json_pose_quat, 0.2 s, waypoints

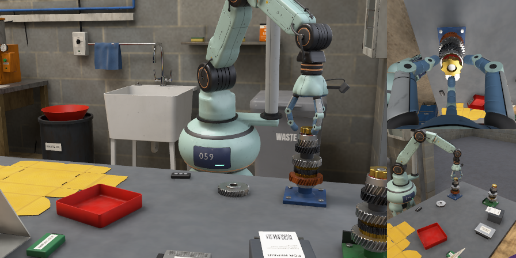R 394 349 216, -1 -1 -100, 84 -54 0, 54, tips 0 -35 146, 31 18 147, -30 18 147. Base. Camera 1669 333 487, -95 -24 -22, -24 97 -1
{"arm": {"position": [0.394, 0.349, 0.216], "rotation": [0.002, 0.879, 0.478, -0.004], "gripper": 0.054, "thumb": [0.000, -0.035, 0.146], "index": [0.031, 0.018, 0.147], "middle": [-0.030, 0.018, 0.147]}, "base": [0.000, 0.000, 0.000]}

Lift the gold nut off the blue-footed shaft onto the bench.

{"arm": {"rotation": [0.002, 0.971, 0.238, 0.000], "gripper": 0.053}}
